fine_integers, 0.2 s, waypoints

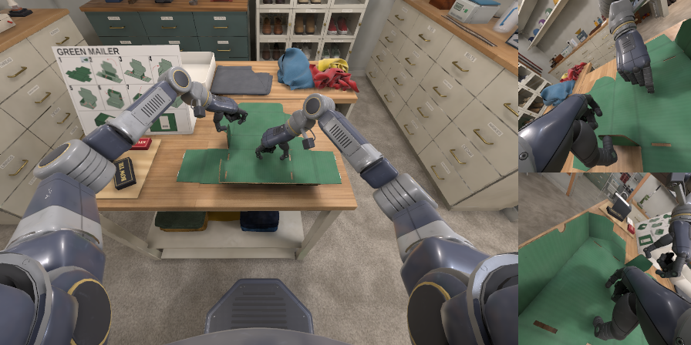R 551 -45 13, 1 1 -100, 6 100 2, 38, tips 13 12 119, 15 86 121, 6 44 74, -10 40 66, -21 39 59. L 646 97 69, 5 -10 -99, -42 90 -11, 25, tips 17 -21 105, 16 -78 108, 7 -44 74, -10 -40 66, -21 -39 60. Base. Head 0 54. Camera 103 0 542, 59 0 -81, 0 -100 0
55058,-4478,1263,973,31296,236,3830,1304,1169,11857,1467,8607,12084,636,4390,7384,-1002,3986,6570,-2103,3946,5948,64598,9712,6863,-6741,30379,-1662,2489,1709,-2082,10489,1625,-7784,10782,651,-4359,7408,-1011,-4034,6619,-2112,-3950,5969,0,0,0,9,9440

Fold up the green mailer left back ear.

55045,-4498,153,1060,31398,-14,4238,1105,940,11946,1475,8834,12175,638,4316,7355,-1002,3982,6493,-2075,3950,5963,64636,5837,3283,-6904,30357,-1674,2961,1857,-1618,10622,1626,-7792,10787,653,-4361,7418,-999,-4005,6519,-2176,-3956,5894,-1,-10,-3,-12,9427
